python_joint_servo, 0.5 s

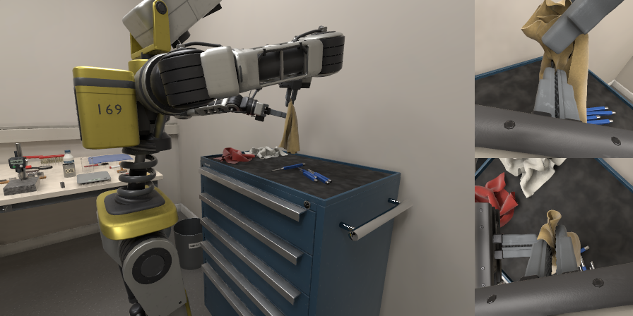R joints 103 17 -79 70 -81 76 -3, 562 12 650, 27 44 -85, 85 -53 -1, 7. L joints 78 43 -79 114 -152 34 -124, 547 16 602, 73 -64 -24, -66 -75 -1, 2. Torso joints 483. Base. Camera -117 -626 614, 55 81 -20, 83 -56 0
right.servo_j([1.796, 0.302, -1.387, 1.219, -1.413, 1.333, -0.056])
right.gripper.move(0.007)
left.servo_j([1.356, 0.753, -1.380, 1.987, -2.649, 0.593, -2.161])
left.gripper.move(0.002)
torso.move(0.483)
base.move(0.000, 0.000, 0.000)

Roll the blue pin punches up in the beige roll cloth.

right.servo_j([1.801, 0.304, -1.380, 1.219, -1.411, 1.328, -0.055])
right.gripper.move(0.004)
left.servo_j([1.400, 0.757, -1.403, 1.986, -2.586, 0.598, -2.181])
left.gripper.move(0.003)
